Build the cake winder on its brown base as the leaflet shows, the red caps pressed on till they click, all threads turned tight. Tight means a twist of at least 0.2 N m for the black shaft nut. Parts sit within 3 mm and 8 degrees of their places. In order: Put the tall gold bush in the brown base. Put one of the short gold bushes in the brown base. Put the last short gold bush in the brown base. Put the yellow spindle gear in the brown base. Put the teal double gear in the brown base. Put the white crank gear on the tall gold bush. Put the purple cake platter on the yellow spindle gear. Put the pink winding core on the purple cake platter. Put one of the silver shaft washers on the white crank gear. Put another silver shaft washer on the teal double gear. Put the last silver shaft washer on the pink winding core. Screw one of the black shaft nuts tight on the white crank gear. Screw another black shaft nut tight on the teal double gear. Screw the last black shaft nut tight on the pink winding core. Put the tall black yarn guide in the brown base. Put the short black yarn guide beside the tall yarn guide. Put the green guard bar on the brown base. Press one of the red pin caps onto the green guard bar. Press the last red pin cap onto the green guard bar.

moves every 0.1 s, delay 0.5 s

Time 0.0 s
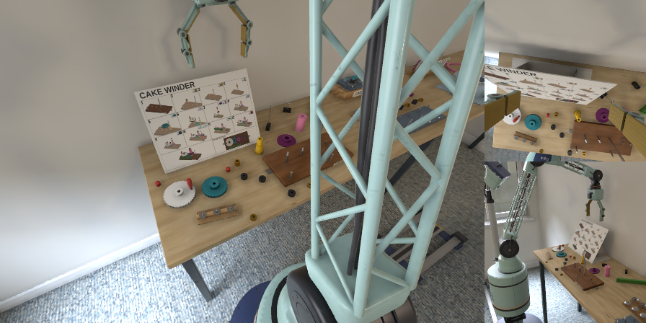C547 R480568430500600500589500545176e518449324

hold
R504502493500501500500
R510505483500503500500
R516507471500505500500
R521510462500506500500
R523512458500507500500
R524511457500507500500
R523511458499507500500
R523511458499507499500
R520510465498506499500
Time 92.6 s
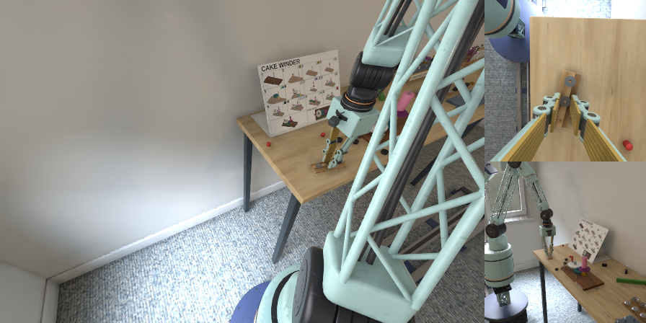C547 R583642385500600500466500594022e564453332

R500488500
R501486502
R508480507
R518474513
R528472521499499500500
R536475527500498500500
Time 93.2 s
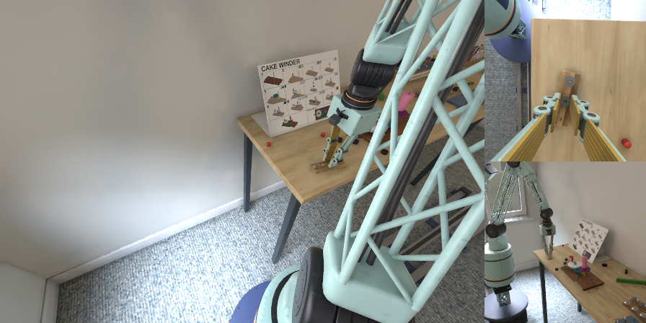C547 R583639385500600500466500594022e563452331

R540479531
R542480531500498499500
R543483532
R544486532501498498500
R544489533
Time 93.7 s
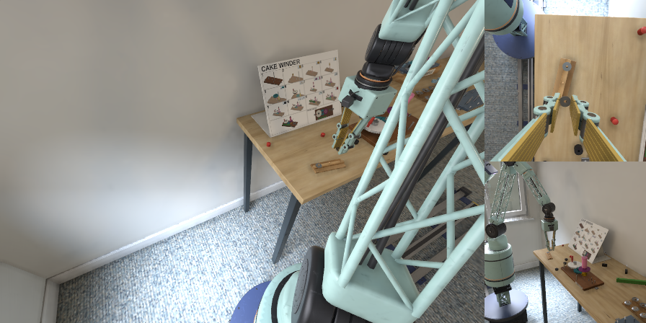C547 R592627392499600500465500594022e563449324

R543490533501498498500
R544493534
R545495533501498498500
R545499533
R545501534502498499500
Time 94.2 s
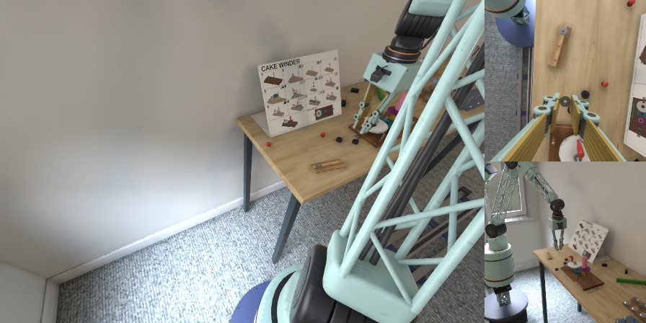C547 R617616410498600499462500593022e575455332

R544506534
R544511533501498498500
R542519532
R538525529502499498500
R529528522502499498500
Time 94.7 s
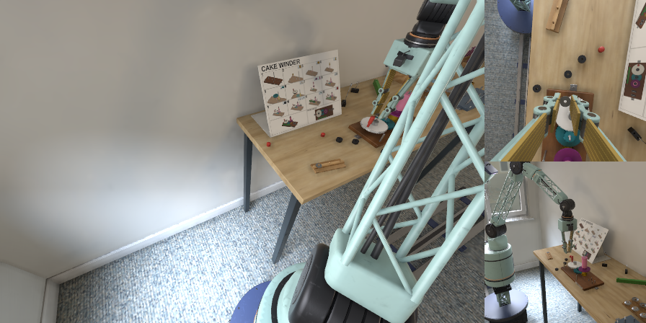C547 R638613426498600499460501591022e586463342

R520525515
R510516508
hold
hold
hold
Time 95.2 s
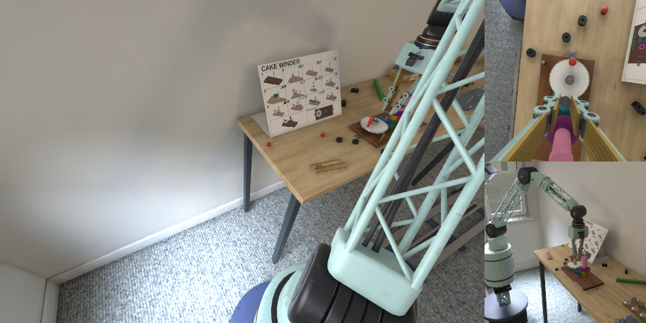C547 R660623443498600498457501590022e603483359

hold
hold
R500504500
R500508500
R500510500
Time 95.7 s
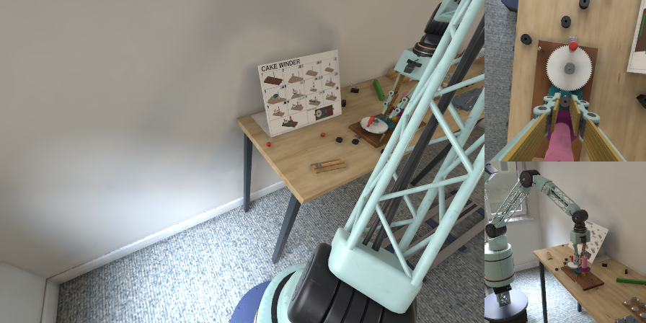C547 R663627445500600500457500590022e605485361

R500508500
R500507500
R500507500
R500505500
hold
hold
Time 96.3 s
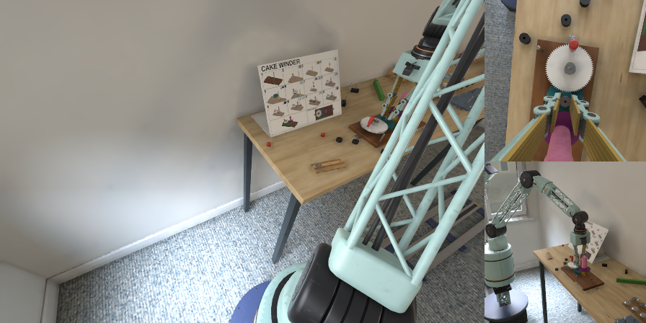C547 R663630445500600499457500590022e605486361

R500500500500500500511
hold
hold
hold
R500499500
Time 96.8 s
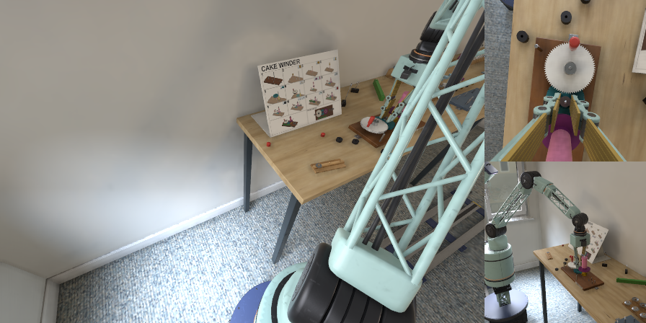C547 R663633445500600500457500590022e606487362

R500494500
R499487500
R495476497
R489469492500500500504
R477468483500501500500
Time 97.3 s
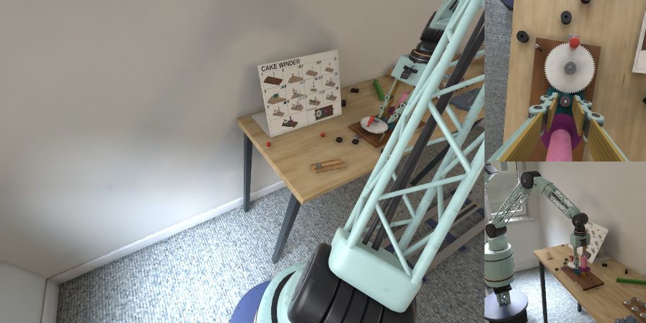C547 R663633445500600500457500590033e606487362

R467474477500502500500
R460481472500503500500
R458488470499503501500
R456494469499503501500
R456498469498503501500
